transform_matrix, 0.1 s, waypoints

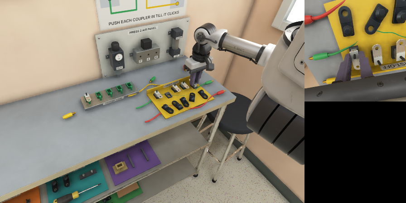R 719 -149 34, 0 0 -100, -19 98 0, 17. Base. Camera 134 255 561, 68 -24 -69, -30 -95 3
matrix: -0.982 -0.190 0.000 0.719 -0.190 0.982 -0.003 -0.149 0.001 -0.003 -1.000 0.034; gripper: 0.017
base: 0.000 0.000 0.000

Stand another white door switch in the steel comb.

matrix: -0.982 -0.190 0.000 0.719 -0.190 0.982 -0.003 -0.149 0.001 -0.003 -1.000 0.049; gripper: 0.000
